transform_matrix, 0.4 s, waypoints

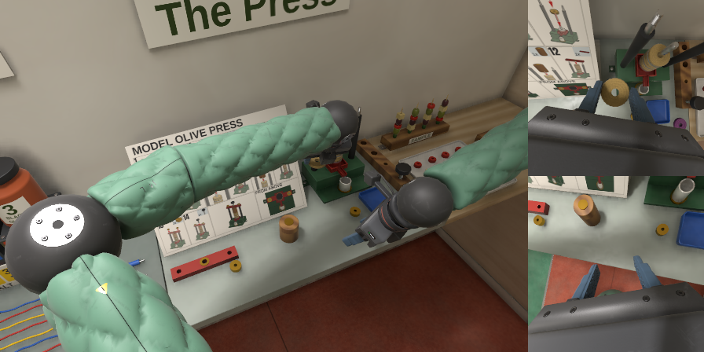R 585 -37 113, 46 19 -86, 39 -92 0, 61. L 797 -47 168, 48 -12 -87, -25 -97 0, 48. Base. Camera 238 300 725, 69 -24 -69, -38 -92 -6
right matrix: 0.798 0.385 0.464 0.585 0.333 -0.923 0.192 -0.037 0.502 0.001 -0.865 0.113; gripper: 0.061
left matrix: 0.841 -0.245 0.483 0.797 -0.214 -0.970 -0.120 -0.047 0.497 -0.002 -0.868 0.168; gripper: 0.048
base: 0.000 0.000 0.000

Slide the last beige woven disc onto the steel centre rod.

right matrix: 0.798 0.386 0.463 0.585 0.334 -0.923 0.192 -0.037 0.501 0.001 -0.865 0.113
left matrix: 0.846 -0.209 0.491 0.836 -0.180 -0.978 -0.107 -0.153 0.503 0.002 -0.865 0.202; gripper: 0.041
